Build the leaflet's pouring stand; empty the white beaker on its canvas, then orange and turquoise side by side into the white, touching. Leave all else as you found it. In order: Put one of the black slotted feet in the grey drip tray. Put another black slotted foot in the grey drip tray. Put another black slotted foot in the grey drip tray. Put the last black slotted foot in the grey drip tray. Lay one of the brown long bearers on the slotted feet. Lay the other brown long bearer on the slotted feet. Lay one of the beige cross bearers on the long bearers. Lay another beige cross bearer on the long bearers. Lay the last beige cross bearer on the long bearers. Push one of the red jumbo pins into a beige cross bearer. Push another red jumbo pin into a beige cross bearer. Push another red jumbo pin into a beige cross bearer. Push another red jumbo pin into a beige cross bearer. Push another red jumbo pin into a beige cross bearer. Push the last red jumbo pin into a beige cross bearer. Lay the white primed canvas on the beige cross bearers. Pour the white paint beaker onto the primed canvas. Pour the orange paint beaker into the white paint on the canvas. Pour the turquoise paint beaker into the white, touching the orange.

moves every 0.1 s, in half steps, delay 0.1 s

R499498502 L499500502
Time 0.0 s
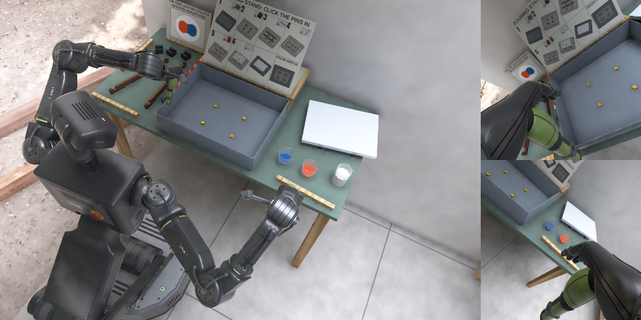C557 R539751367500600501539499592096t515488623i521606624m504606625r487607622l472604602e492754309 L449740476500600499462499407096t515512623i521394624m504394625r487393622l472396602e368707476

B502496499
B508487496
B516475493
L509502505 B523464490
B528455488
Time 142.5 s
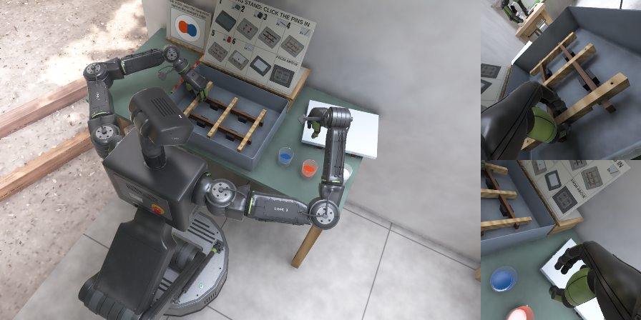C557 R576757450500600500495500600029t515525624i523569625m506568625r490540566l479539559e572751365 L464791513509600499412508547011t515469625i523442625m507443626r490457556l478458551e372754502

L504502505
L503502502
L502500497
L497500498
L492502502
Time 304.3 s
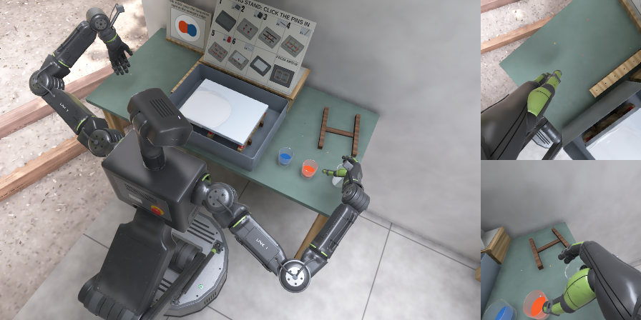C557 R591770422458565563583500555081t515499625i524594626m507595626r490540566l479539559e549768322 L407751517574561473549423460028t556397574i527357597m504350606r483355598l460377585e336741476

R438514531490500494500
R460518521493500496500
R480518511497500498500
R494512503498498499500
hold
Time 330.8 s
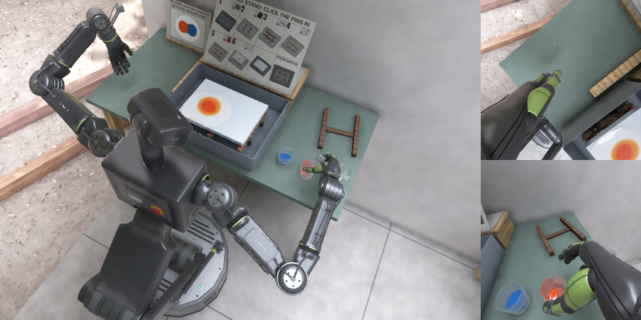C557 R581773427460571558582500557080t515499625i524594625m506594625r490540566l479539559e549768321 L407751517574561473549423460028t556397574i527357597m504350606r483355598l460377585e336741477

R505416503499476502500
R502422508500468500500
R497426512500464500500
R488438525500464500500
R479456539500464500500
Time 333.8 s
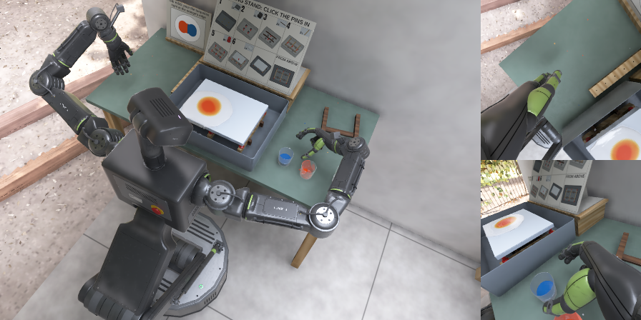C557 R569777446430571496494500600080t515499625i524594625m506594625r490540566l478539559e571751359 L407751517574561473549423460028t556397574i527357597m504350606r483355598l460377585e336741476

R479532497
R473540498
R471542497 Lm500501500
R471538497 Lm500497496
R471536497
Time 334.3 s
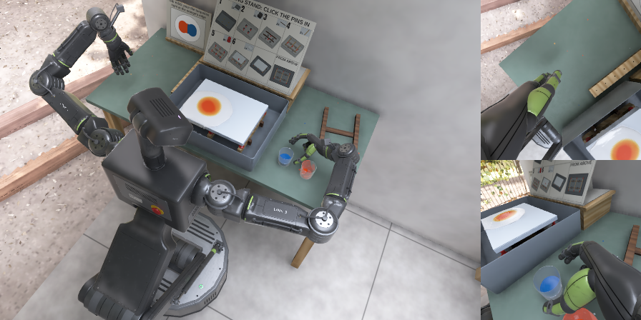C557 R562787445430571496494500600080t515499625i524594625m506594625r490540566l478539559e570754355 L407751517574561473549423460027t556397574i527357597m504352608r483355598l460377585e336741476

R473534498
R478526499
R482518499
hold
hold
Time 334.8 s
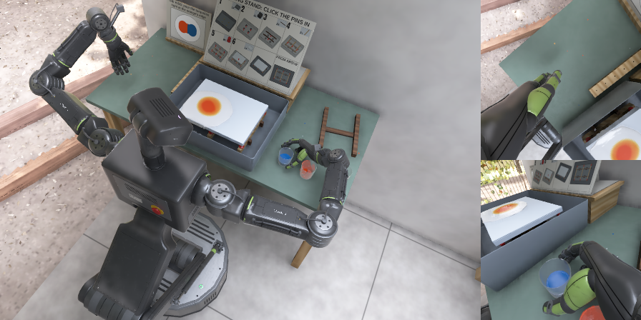C557 R557794445430571496494500600080t515499625i524594625m506594625r490540566l478539559e569755353 L407751517574561473549423460028t556397574i527357597m504350606r483355598l460377585e336741476

R500498500
Rt500504500i500495500m500495500
hold
Rt500504500i500495500m500495500
Rt500504500i500495500m500495500
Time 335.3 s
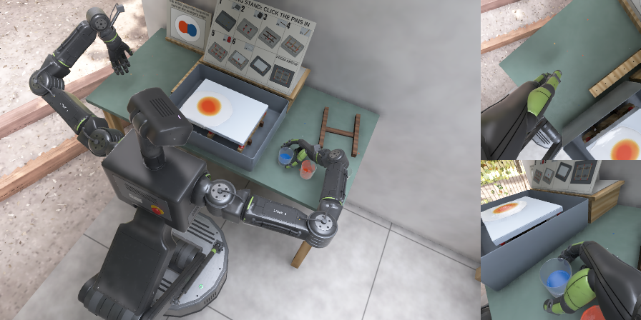C557 R557794445430571496494500600072t515503625i524589625m506589625r490540566l478539559e569755353 L407751517574561473549423460028t556397574i527357597m504350606r483355598l460377585e336741476

Rt500504500i500495500m500495500
Rt500504500i500495500m500495500
Rt500504500i500495500m500495500
Rt500504500i500495500m500495500
Rt500504500i500495500m500495500
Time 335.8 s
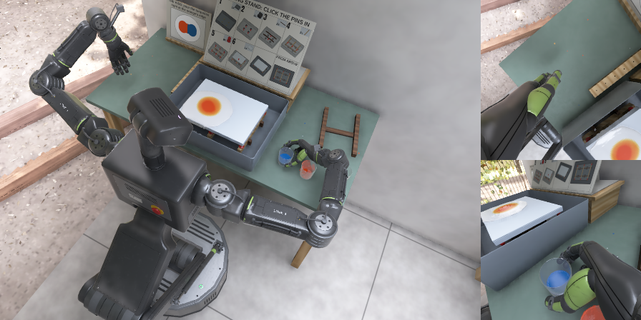C557 R557794445430571496494500600058t515509625i523581625m506581625r490540566l478539559e569755353 L407751517574561473549423460028t556397574i527357597m504350606r483355598l460377585e336741476

Rt500504500i500495500m500495500
Rt500504500i500495500m500495500
Rt500504500i500495500m500495500
Rt500501500i500499500m501500500
Rt500507499i500498499m500498499r500500499l500501499
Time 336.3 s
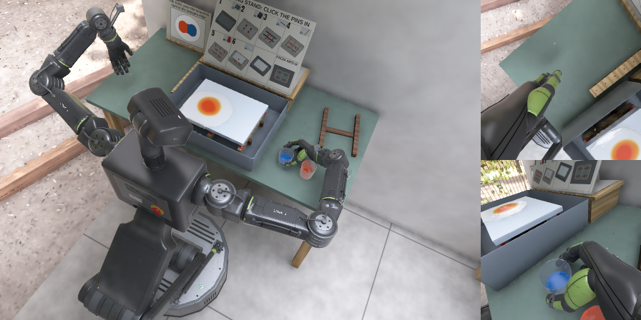C557 R557794445430571496494500600051t515511625i524576626m507576625r490540566l478539559e569755353 L407751517574561473549423460028t556397574i527357597m504350606r483355598l460377585e336741476

Rt501515498i499495499m500495498r500500497l501501498
Rt501518498i499492499m499492498l501501497
R500490500i499491499r500500497
R500476500t501518498i499489499m500490498r500500497l500500498
R500454500500498500500r500500497l500500498
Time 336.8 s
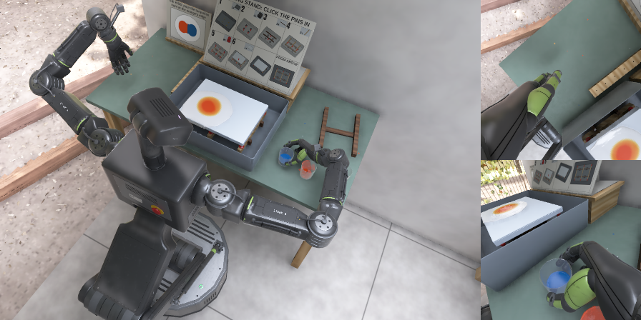C557 R557792445430571496494500600047t515514624i523576625m506575625r490540562l479540556e569754353 L407751517574561473549423460028t556397574i527357597m504350606r483355598l460377585e336741476

R500432500499496502500r500500497l500500498
R499416502500494500500e503480511 Le502500501
R497406501500492500500t501519497i500491498m500492498r500501497l500501498
R489408507500490500500
R473422522500490500500
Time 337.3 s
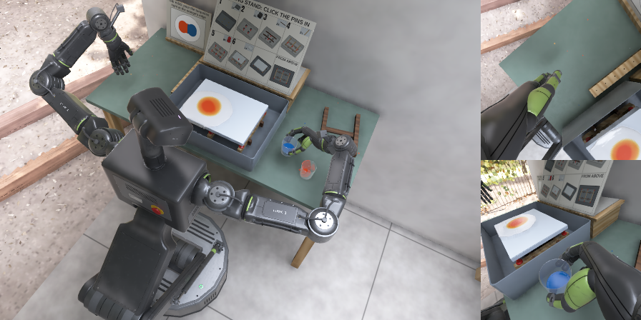C557 R556770445430571492488500599047t515513624i524575625m507575625r490541558l478541553e570750356 L407751517574561473549423460028t556397574i527357597m504350606r483355598l460377585e336741477

R454438538500488500500r500501498l500501498
R434452554500488500500
R419466564500488500500e506472561
R412478567500488500500t502519497r499502499e503468567
R412486567499490502500
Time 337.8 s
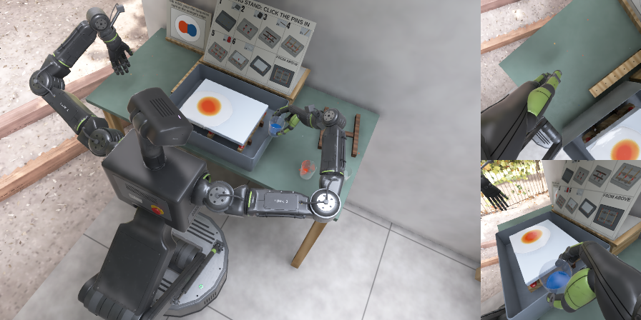C557 R538758460431571484477500597047t515513624i524575625m507575625r490542556l478542551e572743372 L407751517574561473549423460028t556397574i527357597m504350606r483355598l460377585e336741477

R414494568499490502500
R414498568500490500500
R411500569500490500500e486480582
R412502567502492501500e483488585
R415502566502492501500e479500587
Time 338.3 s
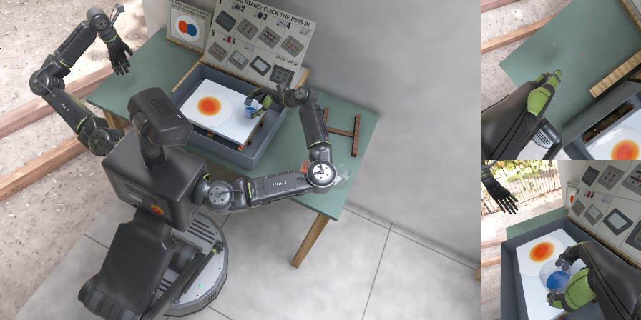C557 R512758480433571476467500594047t515513624i524575625m507575625r490543556l478542551e569738394 L407751517574561473549422460028t556397574i527357597m504350606r483355598l460377585e336741477

R422506558502492501500e476500581
R434508549500492500500e475512574
R452512534500494500500
R473518519502496501500
R489520507504498498500t503518497
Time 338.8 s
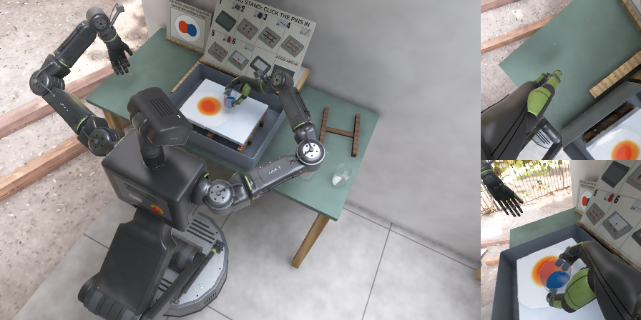C557 R499761490435571472461500592047t515513624i524575625m507575625r490543556l478542551e564741411 L407751517574561473549422460028t556397574i527357597m504350606r483355598l460377585e336741477

R498522499503498495500
R501516498504498489500
R501504498508498482500
R501494498512500475500
R502494497515500470500
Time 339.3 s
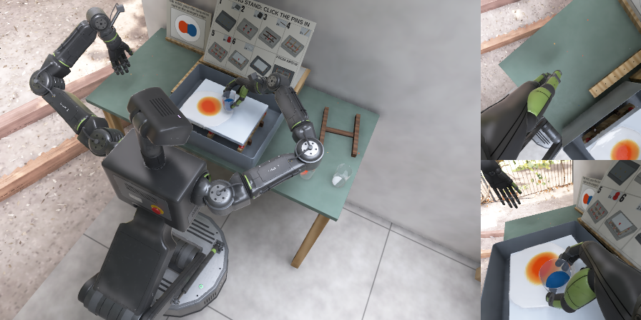C557 R499765491445580476460500592047t516513624i524575625m507575625r490543556l478542551e563739411 L407751517574561473549422460028t556397574i527357597m504350606r483355598l460377585e336741477

R502496497515500467500
R499496497516500465500
R498498496516500465500
R498498496516500465500e487456495 Lm500501500
R499500495514500469500 Lm500497496
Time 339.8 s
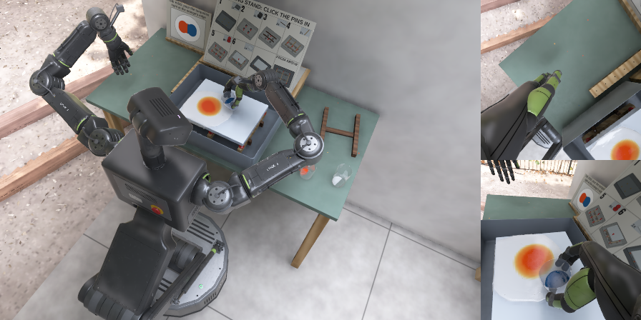C557 R500766491474596489460500592047t517513624i524575625m507575625r490543556l478542551e561728410 L407751517575561473549422460028t556397574i527357597m504351607r483355598l460377585e336741477

R498500496512500472500
R498500496509500477500t500518498i498491499
R499498497507500483500
R502498497505500491500
R502498497502500497500
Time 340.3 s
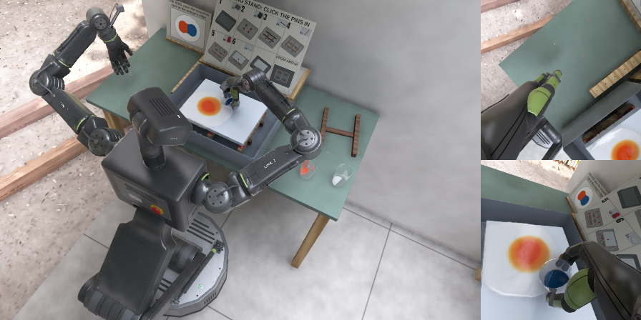C557 R500766491492600496460500592047t516513625i523575626m507575625r490543556l478542551e558722409 L407751517575561473549422460028t556397574i527357597m504350606r483355598l460377585e336741477

hold
R499498497
hold
hold
hold
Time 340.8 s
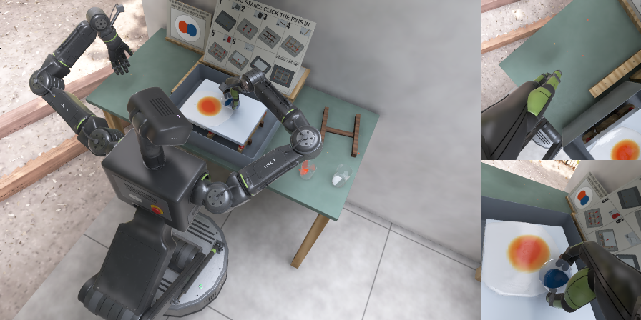C557 R500766491492600497460500592047t516513625i523575626m507575625r490543556l478542551e558722409 L407751517574561473549422460028t556397574i527357597m504350606r483355598l460377585e336741477

hold
hold
hold
hold
hold
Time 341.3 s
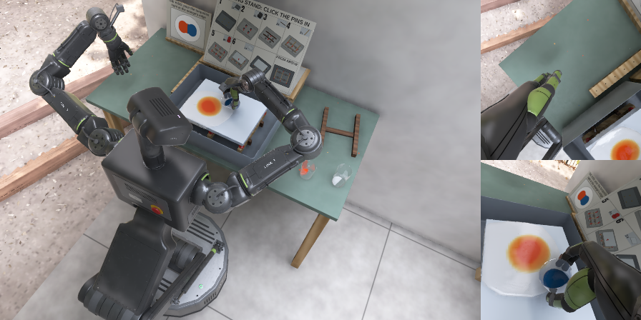C557 R500766491492600496460500592047t516513625i523575626m507575625r490543556l478542551e558722409 L407751517574561473549422460028t556397574i527357597m504350606r483355598l460377585e336741477

hold
hold
hold
hold
hold
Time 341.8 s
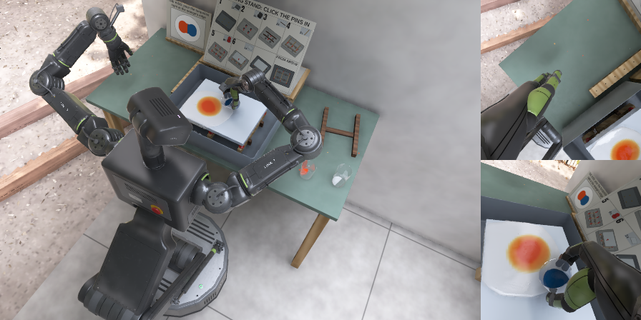C557 R500766491492600496460500592047t516513625i523575626m507575625r490543556l478542551e558722409 L407751517574561473549422460028t556397574i527357597m504350606r483355598l460377585e336741477

R493498496
R485496494501500498500t500518497i500491498
R485496494506500485500
R491498495513500473500e478460499
R494500494515500467500
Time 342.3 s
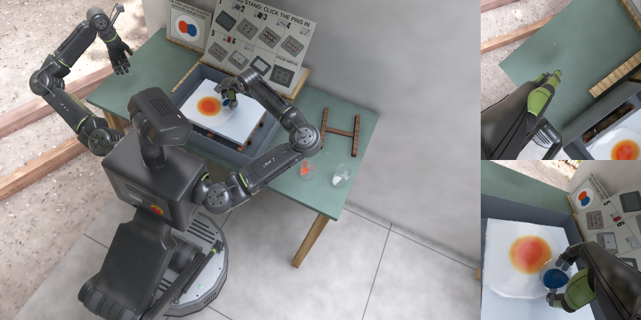C557 R498766491502600501460500592047t515513624i524575625m507575625r490543556l478542551e555718410 L407751517574561473549422460028t556397574i527357597m504350606r483355598l460377585e336741477

R492502493515500467500
R492502493515500467500
R494502494514500469500
R494502494512500472500
R494502494511500474500
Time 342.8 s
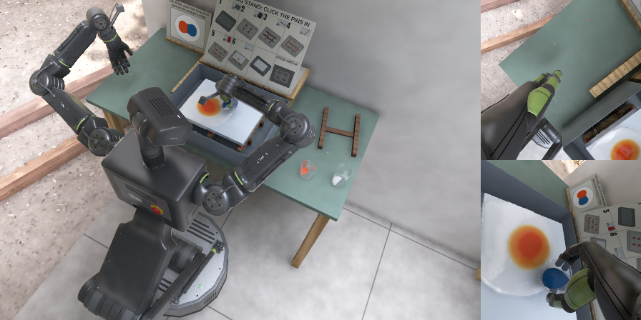C557 R497767490531594513460500592047t515513624i524575625m507575625r490543556l478542551e548708411 L407751517575561473549422460028t556397574i527357597m504350606r483355598l460377585e336741477

R492500493512500475500
R492500493512500475500e463470508
R492500493511500474500
R492498493511500474500
R491498495512500475500
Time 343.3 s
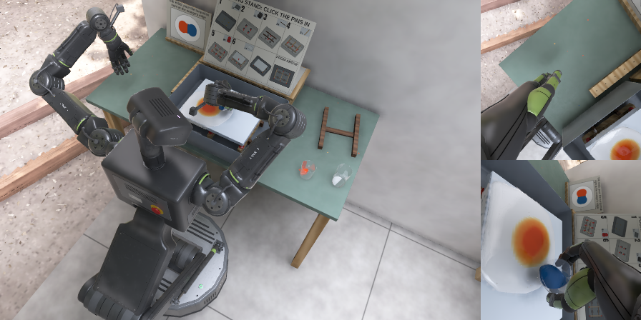C557 R495767490552582523460500592047t515513624i524575625m507575625r490543556l478542551e538701414 L407751517575561473549422460028t556397574i527357597m504350606r483355598l460377585e336741477

R491498495512500475500
R491498492512500472500
R491496492513500470500
R491496492513500470500
R490496494513500470500
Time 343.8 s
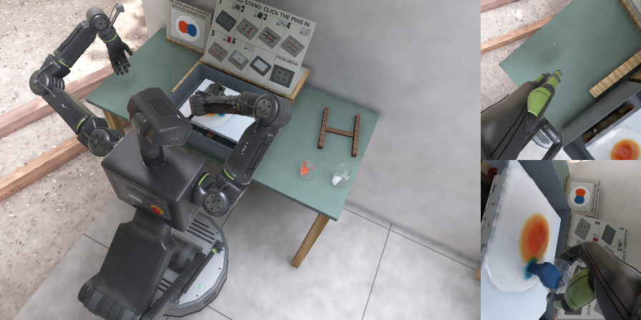C557 R493765489571563531460500592047t515513624i524575625m507575625r490543556l478542551e526696418 L407751517575561473549422460028t556397574i527357597m504350606r483355598l460377585e336741477

R490494494513500470500
R490492494513500470500
R491488492513500470500t502519498e447494520
R491486492514500469500e459504527
R490480494514500469500e468510527
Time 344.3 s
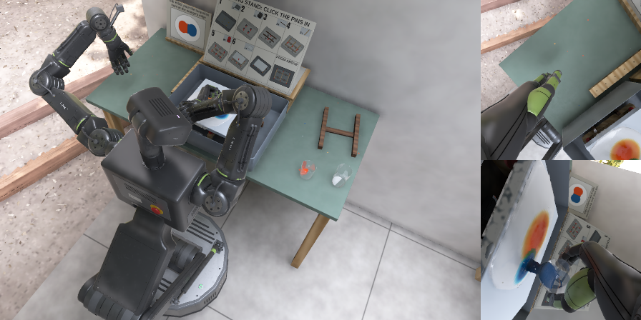C557 R490762487585536537460500592047t516513625i524575625m507575625r490543556l478542551e512694424 L407751517575561473549422460028t556397574i527357597m504350606r483355598l460377585e336741477

R491476495513500470500e471512525
R491474495512500472500e478512522
R492478493510500476500e481512521
R496486495506500485500e487508514
Re494504506
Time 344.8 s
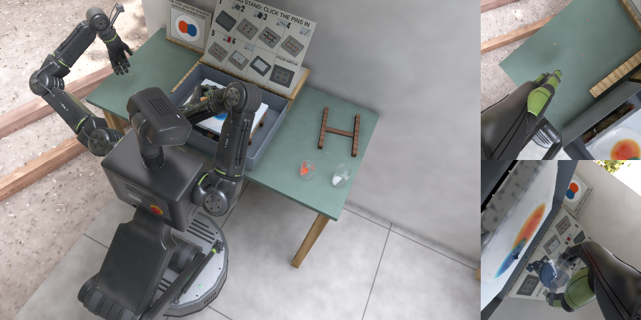C557 R488756487591513540460500592047t516513625i524575625m507575625r490543556l478542551e507697429 L407751517575561473549422460028t556397574i527357597m504350606r483355598l460377585e336741477

hold
hold
hold
hold
hold
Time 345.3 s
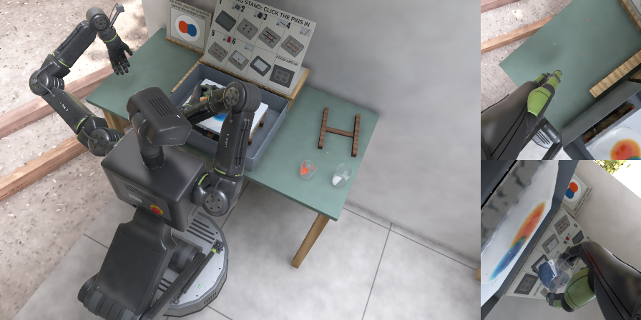C557 R488756487591512539460500592047t516513625i524575625m507575625r490543556l478542551e507697429 L407751517575561473549422460028t556397574i527357597m504350606r483355598l460377585e336741477

Lm500501500
Lm500497496
hold
hold
hold
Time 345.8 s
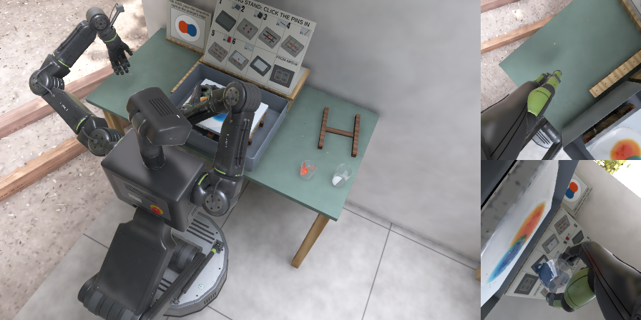C557 R488756487591512539460500592047t516513625i524575625m507575625r490543556l478542551e507697429 L407751517575561473549422460028t556397574i527357597m504350606r483355598l460377585e336741477

hold
hold
hold
hold
hold
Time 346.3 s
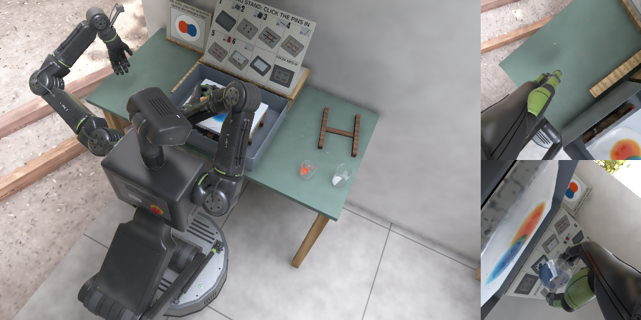C557 R488756487591512539460500592047t516513625i524575625m507575625r490543556l478542551e507697429 L407751517575561473549422460028t556397574i527357597m504350606r483355598l460377585e336741477

hold
hold
hold
hold
hold
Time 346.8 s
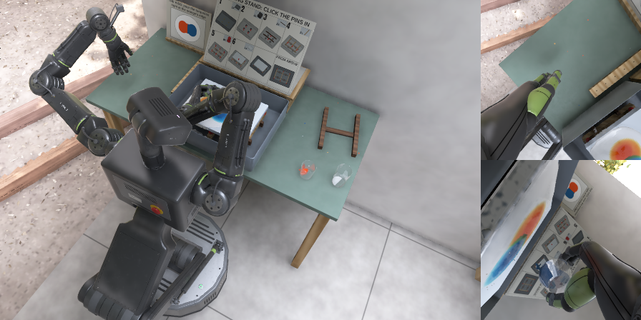C557 R488756487591512539460500592047t516513625i524575625m507575625r490543556l478542551e507697429 L407751517575561473549422460028t556397574i527357597m504350606r483355598l460377585e336741477

hold
hold
hold
R504498498
hold
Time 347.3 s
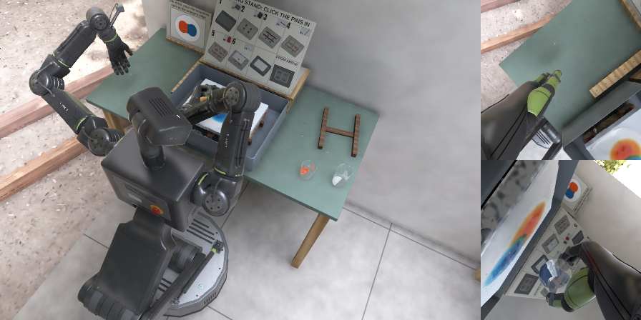C557 R488756486591512540460500592047t516513625i524575625m507575625r490543556l478542551e508697429 L407751517575561473549422460028t556397574i527357597m504350606r483355598l460377585e336741477

hold
hold
hold
hold
hold
